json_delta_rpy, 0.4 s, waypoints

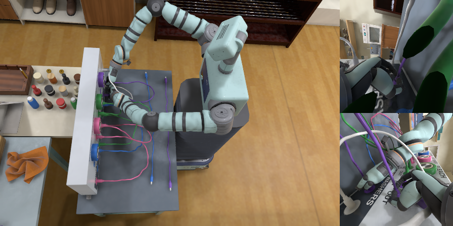R 583 -97 163, 57 0 -82, 0 100 0, 0, tips 16 30 89, 17 45 91, 5 37 54. L 583 -86 49, 58 -9 -81, 1 99 -11, 1, tips 17 -28 90, 17 -46 90, 6 -37 53. Base. Camera 413 653 1382, -13 -42 -90, -99 5 12

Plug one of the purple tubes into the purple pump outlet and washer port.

{"right": {"position": {"x": 6.3, "y": -1.0, "z": -0.5}, "rotation": {"roll": 0.0, "pitch": 0.0, "yaw": -0.2}, "thumb": {"thumb_x": -0.8, "thumb_y": 8.4, "thumb_z": -2.8}, "index": {"index_x": 0.5, "index_y": -9.7, "index_z": -4.8}, "middle": {"middle_x": 0.0, "middle_y": 0.6, "middle_z": -0.6}}, "left": {"position": {"x": 6.3, "y": 4.0, "z": -1.0}, "rotation": {"roll": 0.1, "pitch": 0.0, "yaw": 0.4}, "grip": 0.00, "thumb": {"thumb_x": -1.4, "thumb_y": -9.4, "thumb_z": -3.8}, "index": {"index_x": 0.7, "index_y": 8.5, "index_z": -3.4}, "middle": {"middle_x": 0.0, "middle_y": 0.5, "middle_z": 0.6}}}
